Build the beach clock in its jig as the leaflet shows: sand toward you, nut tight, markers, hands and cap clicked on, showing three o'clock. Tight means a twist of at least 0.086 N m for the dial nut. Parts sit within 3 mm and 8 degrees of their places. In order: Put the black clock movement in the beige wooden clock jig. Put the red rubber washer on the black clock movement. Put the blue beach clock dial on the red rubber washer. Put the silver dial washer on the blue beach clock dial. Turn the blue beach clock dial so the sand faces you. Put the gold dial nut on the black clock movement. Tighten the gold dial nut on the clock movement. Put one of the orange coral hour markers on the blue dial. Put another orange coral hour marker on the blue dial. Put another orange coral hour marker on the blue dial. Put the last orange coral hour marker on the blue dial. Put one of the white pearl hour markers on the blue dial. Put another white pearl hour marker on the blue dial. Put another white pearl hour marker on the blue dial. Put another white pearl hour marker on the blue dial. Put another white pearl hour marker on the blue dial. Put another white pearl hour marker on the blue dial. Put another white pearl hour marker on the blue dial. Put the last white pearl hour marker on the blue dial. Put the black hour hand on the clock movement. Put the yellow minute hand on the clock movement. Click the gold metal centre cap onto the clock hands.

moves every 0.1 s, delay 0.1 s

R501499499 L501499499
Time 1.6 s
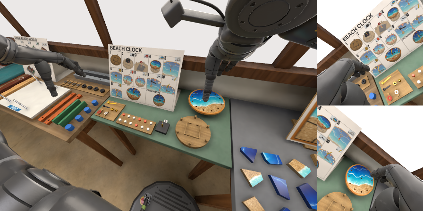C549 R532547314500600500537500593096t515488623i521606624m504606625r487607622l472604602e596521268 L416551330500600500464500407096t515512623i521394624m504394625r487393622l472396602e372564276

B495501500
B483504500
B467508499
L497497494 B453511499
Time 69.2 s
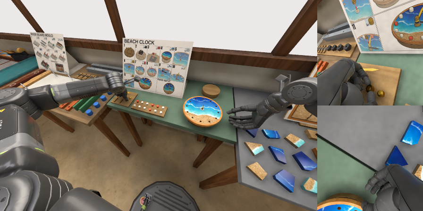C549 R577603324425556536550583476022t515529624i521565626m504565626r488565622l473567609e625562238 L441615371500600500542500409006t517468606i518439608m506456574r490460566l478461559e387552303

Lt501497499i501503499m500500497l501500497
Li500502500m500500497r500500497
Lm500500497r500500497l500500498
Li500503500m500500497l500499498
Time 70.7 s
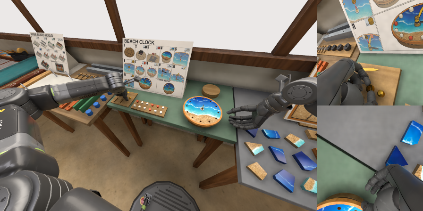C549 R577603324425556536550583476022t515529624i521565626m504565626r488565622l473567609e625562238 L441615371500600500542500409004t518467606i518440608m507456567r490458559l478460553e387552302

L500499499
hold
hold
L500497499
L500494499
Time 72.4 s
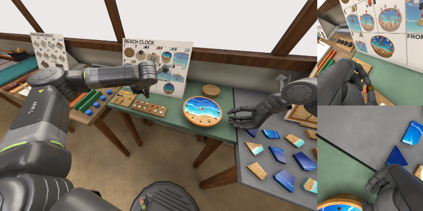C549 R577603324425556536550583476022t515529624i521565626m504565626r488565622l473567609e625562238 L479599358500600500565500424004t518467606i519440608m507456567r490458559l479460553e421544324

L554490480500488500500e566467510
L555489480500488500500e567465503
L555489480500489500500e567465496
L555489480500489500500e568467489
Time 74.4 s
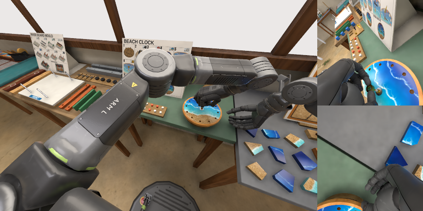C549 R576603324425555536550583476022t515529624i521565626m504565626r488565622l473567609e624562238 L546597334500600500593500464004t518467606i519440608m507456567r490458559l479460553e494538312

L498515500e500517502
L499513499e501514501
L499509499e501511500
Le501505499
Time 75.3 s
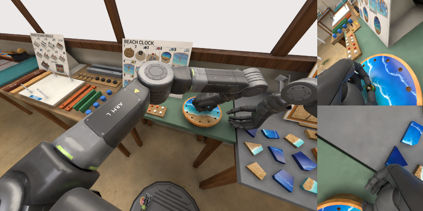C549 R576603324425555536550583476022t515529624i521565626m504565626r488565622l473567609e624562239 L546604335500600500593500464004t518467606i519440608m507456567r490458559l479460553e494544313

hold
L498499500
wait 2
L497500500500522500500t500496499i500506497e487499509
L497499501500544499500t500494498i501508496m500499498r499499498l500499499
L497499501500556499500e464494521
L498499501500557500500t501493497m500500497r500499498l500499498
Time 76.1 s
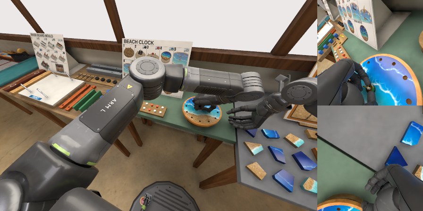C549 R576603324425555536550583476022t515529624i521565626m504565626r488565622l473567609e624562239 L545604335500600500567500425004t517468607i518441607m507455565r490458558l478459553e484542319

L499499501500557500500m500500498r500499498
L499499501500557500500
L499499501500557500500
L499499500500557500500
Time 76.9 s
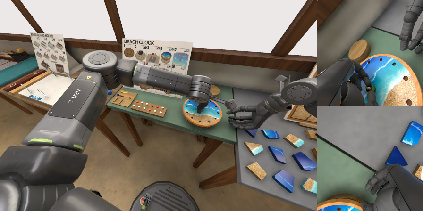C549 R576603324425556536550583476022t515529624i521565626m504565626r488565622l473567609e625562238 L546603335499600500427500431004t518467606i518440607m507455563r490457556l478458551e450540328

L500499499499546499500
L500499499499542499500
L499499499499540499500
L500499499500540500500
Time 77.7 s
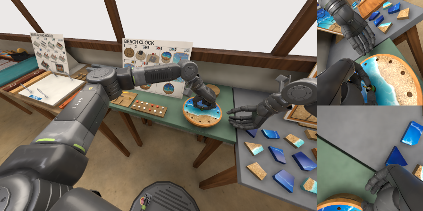C549 R577603324425556536550583476022t515529624i521565626m504565626r488565622l473567609e625562238 L547604335500600500409499542004t518467606i518440608m507455563r490457556l478458551e452556328

L499500498500556500500
L499499498500555500500
L499499498500538499500
L499499498500517500500
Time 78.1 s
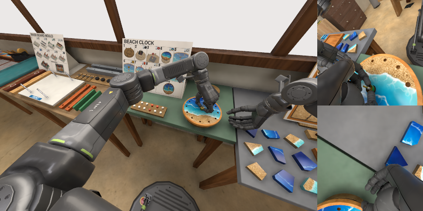C549 R576603324425556536550583476022t515529624i521565626m504565626r488565622l473567609e624562238 L547604335500600499457501590004t518467606i518441608m507455563r490457556l478458551e471558324

L498499499
hold
hold
L498499499501500500500t501496499i501504498
Lt500499500i500501500
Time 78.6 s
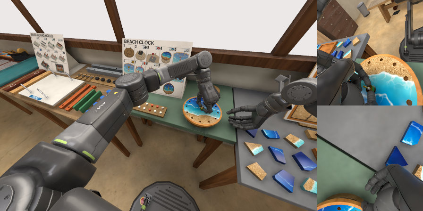C549 R576603324425556536550583476022t515529624i521565626m504565626r488565622l473567609e624562238 L547604335500600499460501592004t517467606i518441608m507455563r490457556l478458551e473557323

Lt500501500i500499500
Lt500502500i500498500
Lt500503501i500498500
Li499498500
Lt500502500
Lt500500499i499498500m500501504r500502503l500501501
Li500498500m500500506r500503504l501502505
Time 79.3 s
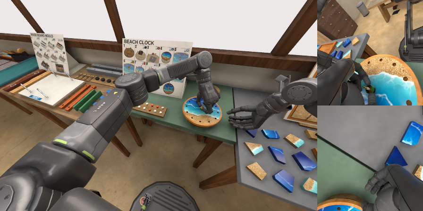C549 R576603324425556536550583476022t515529624i521565626m504565626r488565622l473567609e624562238 L547604335500600500460500592010t517471607i518437608m507455563r490457556l478458551e472557324

Lm500500506r500502507l500501504
L499499500500490500500m500500506l500501503e491498503
L499499500500470500500m500501505r500500504l500500502
L498499501500452500500
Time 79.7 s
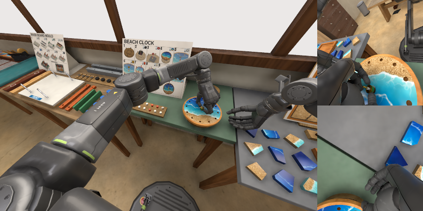C549 R576603324425555536550583476022t515529624i521565626m504565626r488565622l473567609e624562238 L547604335500600500452500587010t517470607i518436608m507456571r490460563l478460556e467557325

L497499501500444500500m500500502r500500502l501500502e445498510
L498498500500445499500r500500502
L499497499500451498500l500500502e464478504
L499498499500455499500
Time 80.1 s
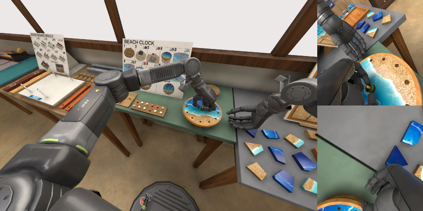C549 R577603324425556536550583476022t515529624i521565626m504565626r488565622l473567609e625562238 L547604335499600500406499533009t517470607i518436608m507456574r490460566l479460558e449554328

L498498500500458499500l500500501
L498499499500460499500
L499499499500461499500e500494500
L499498499500458500500
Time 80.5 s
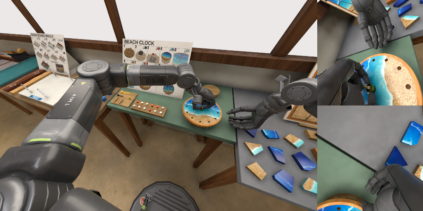C549 R577603324425556536550583476022t515529624i521565626m504565626r488565622l473567609e625562238 L546604336500600500403500477010t517470607i518436608m507456574r490460566l478460559e445546328

L499499499500455500500
L499498500500451500500
L498499499500447500500
L498499498500444500500e544499495
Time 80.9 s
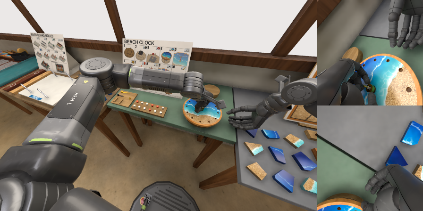C549 R577603324425556536550583476022t515529624i521565626m504565626r488565622l473567609e625562238 L546604336500600499435500424010t517470607i518436608m507456574r490460566l478460559e453546328

L499499498501443500500
L499499499501442501500
L498500498500441501500e553507486
L498500497499443501500e551495482
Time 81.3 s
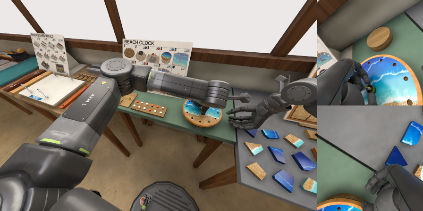C549 R577603324425556536550583476022t515529624i521565626m504565626r488565622l473567609e624562239 L546604336501600500508500400010t517471607i518436608m507456574r490460566l478460559e472547324

L498499497499443501500e548488479
L499497498500442501500
L499499498500443501500e541503477
L499499498500453500500e533500481
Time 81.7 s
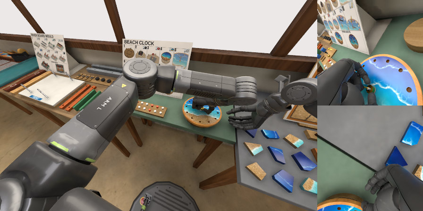C549 R576603324425556536550583476022t515529624i521565626m504565626r488565622l473567609e624562239 L546604335500600500576500435010t517471607i518436608m507456574r490460566l478460559e489546317

L499498499500474500500
L499498499
hold
Lt500495500i500505500
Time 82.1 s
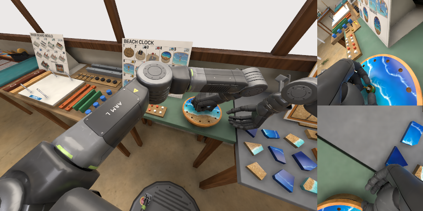C549 R576603324425556536550583476022t515529624i521565626m504565626r488565622l473567609e624562238 L545603335500600500593500464010t517471607i518436608m507456574r490460566l478460559e493545313

hold
Lt500497500i500505500
Lt501502500i501505500
Lt501500498i501503498r500500499
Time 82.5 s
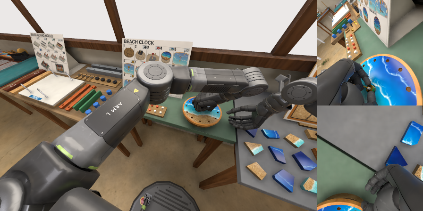C549 R576603324425555536550583476022t515529624i521565626m504565626r488565622l473567609e624562239 L546603335500600500593500463005t517468607i518440609m507456574r490460566l478460559e493545313

Lt501496497i501505497m500500497r500500497l501500498
Lt501491496i501506496
Lt500493497m500500497r500500497l501500497
L498499499500509500500t500492497i501507497m500500497r500500497
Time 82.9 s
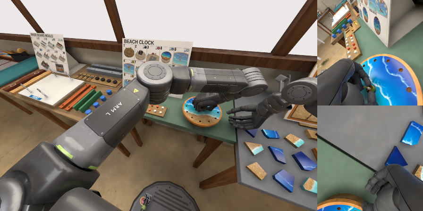C549 R576603324425556536550583476022t515529624i521565626m504565626r488565622l473567609e624562238 L546604335500600500593500463004t518468606i518441608m507456571r490460564l479460557e493545313

L498499500500530500500m500500497l500500498
L497499501500548500500m500500497r500500497l500500498e470494518
L497499501500556500500i502508496m500500497l500500498
L498500501500557500500m500500497r500499497l500499498
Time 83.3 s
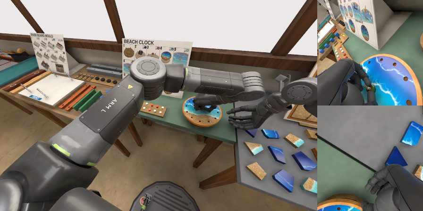C549 R576603324425555536550583476022t515529624i521565626m504565626r488565622l473567609e624562239 L545603335500600500568500427004t518467606i518441608m507456568r490460560l479460555e483542319

L499500501500557500500e456496518
L499499501500557500500i501508496m500500497r500499498l500499498
L499499500500557500500
L500500500500557499500m500499498r500499498l500499498e450498511
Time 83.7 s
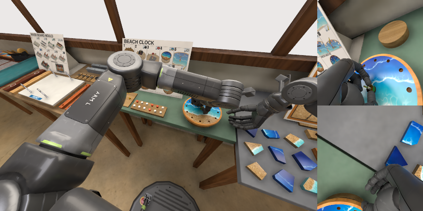C549 R576603324425555536550583476022t515529624i521565626m504565626r488565622l473567609e624562238 L546603335499600500497500400004t518467606i519441608m507456564r490459558l478459552e465540326

L500500500499558499500
L500499500499555500500
L500499500500551500500r499499499e467504503
L500500499500547499500
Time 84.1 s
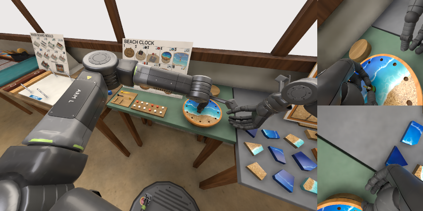C549 R577603324425556536550583476022t515529624i521565626m504565626r488565622l473567609e625562238 L546604336499600500428499431004t517467606i518441608m507455563r490458556l478458551e449541328

L500499499499543499500
L500499499499541499500
L500500499499540499500
L500499499500540499500e505528501
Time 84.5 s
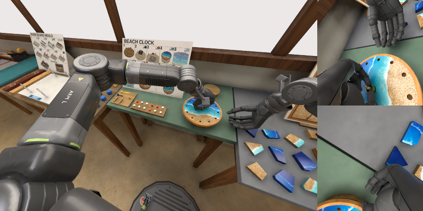C549 R576603324425556536550583476022t515529624i521565626m504565626r488565622l473567609e625562238 L546603335499600500401499483004t517467606i518441608m507455563r490458556l478458551e445545328

L500499499500541500500e515536500
L500500498500544500500
L499500498499550500500
L499500498500555500500
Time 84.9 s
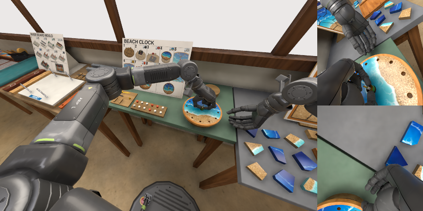C549 R576603324425556536550583476022t515529624i521565626m504565626r488565622l473567609e625562238 L547603335499600500408499540004t517467606i518441608m507455563r490458556l478458551e454556328

L499500498500557500500
L499499498500550499500
L499499498500530500500e536494490
hold
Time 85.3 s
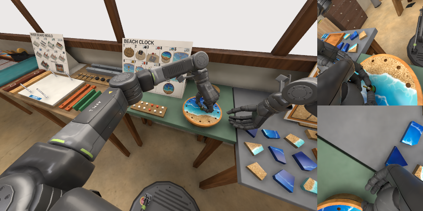C549 R576603324425556536550583476022t515529624i521565626m504565626r488565622l473567609e624562238 L547603335500600499456501590004t517467606i518441608m507455563r490458556l478458551e472557324

hold
hold
Lt501494498i501507496r500499500
Lt501498499i501503498
Lt500501500i500499500r500501500
